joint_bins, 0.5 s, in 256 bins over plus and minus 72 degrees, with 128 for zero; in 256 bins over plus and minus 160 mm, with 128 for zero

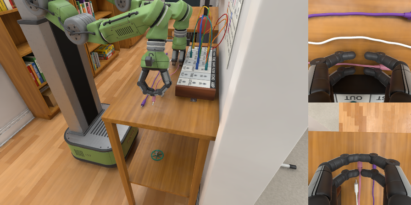R joints 5 0 44 63 112 130 -60, 530 -320 821, 1 -34 -94, -100 -5 0, 0, tips 19 -5 131, 18 4 131, -18 9 131, -18 -8 131. L joints -16 8 51 31 36 -111 -38, 551 66 758, -2 1 -100, -1 100 1, 16, tips 18 16 130, 18 -16 131, -18 -16 131, -18 16 131. Torso joints 682. Base. Camera 687 -801 1183, -25 75 -61, 96 28 -4

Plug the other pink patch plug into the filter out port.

128 128 128 128 128 128 128 0 128 128 128 128 128 128 128 128 128 128 128 128 126 111 137 141 132 120 134 32 128 128 128 128 128 128 128 128 128 128 128 128 129 128 128 128
